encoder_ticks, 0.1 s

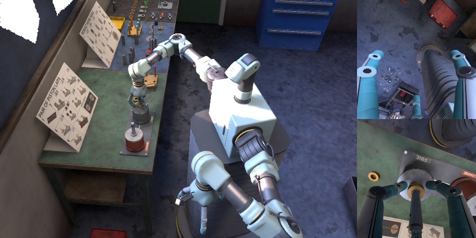R joints 78 79 -85 113 115 -100 7, 390 -436 122, 2 0 -100, 52 85 1, 45, tips 0 -30 147, 27 15 147, -26 15 146. L joints 137 73 -100 123 -117 146 -49, 305 368 385, 0 0 -100, 72 -70 0, 142, tips 0 82 147, 71 -41 147, -71 -41 147. Torso joints 388. Base. Camera 533 850 1390, -19 -65 -73, -97 25 2
2933,2944,1078,3336,3362,907,2128,45,0,-30,147,27,15,147,-26,15,146,3610,2882,915,3443,717,3713,1495,142,0,82,147,71,-41,147,-71,-41,147,388,0,0,2048

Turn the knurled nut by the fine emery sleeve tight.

2933,2944,1078,3336,3361,907,2129,38,0,-25,147,22,12,146,-22,13,146,3610,2882,915,3443,717,3713,1495,142,0,82,147,71,-41,147,-71,-41,147,388,0,0,2048
